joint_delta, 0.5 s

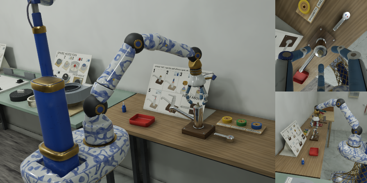R joints 18 36 -10 79 6 61 140, 562 -231 968, 5 -4 -100, -98 -21 -5, 63, tips 0 -40 146, 35 20 147, -34 20 147. Torso joints 514. Camera -853 -1123 1659, 68 64 -35, 66 -75 -9

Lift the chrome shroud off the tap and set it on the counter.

R501548502493509493498501t500500501i500500500m500500500
